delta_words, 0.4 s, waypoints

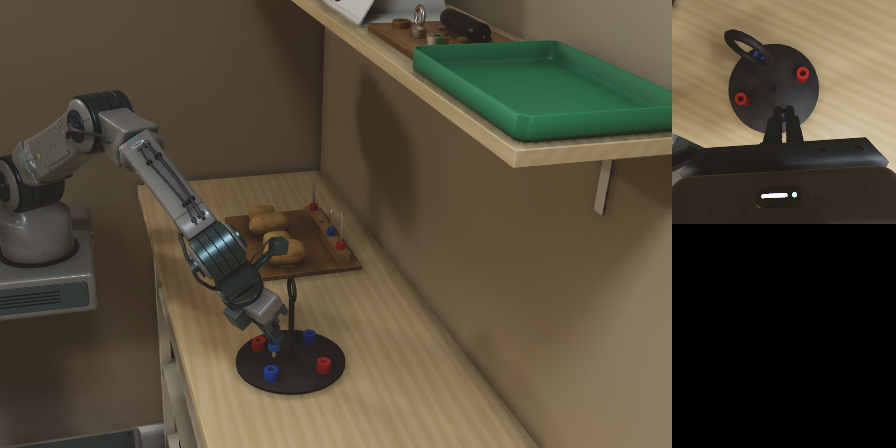R -76 777 1213, 35 86 36, 71 1 -71, 5. Camera 875, 2 43 90, 100 -4 0

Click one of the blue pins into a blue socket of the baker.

R left 3 down 13 away 1 tipaway 0 close 5
